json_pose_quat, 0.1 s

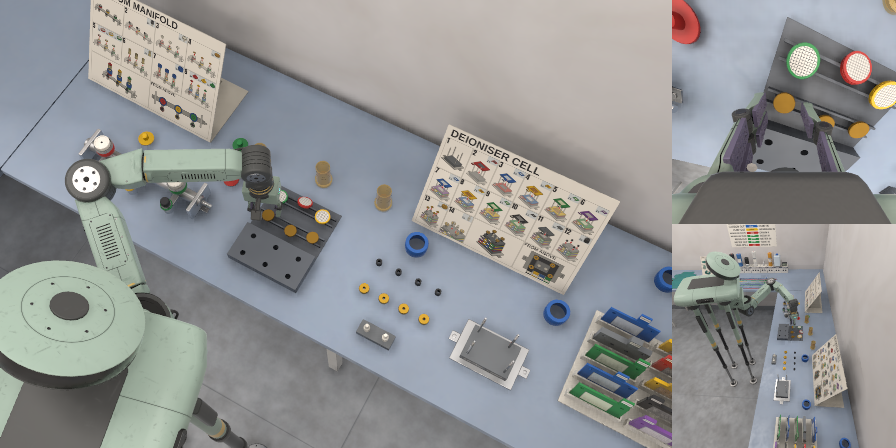R 644 -116 51, 0 0 -100, 12 -99 0, 44. Base. Camera -63 -516 1771, 38 12 -92, 25 -97 -2
{"arm": {"position": [0.644, -0.116, 0.051], "rotation": [0.001, -0.998, -0.060, -0.001], "gripper": 0.044}, "base": [0.000, 0.000, 0.000]}

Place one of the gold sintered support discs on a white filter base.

{"arm": {"position": [0.643, -0.116, 0.047]}}
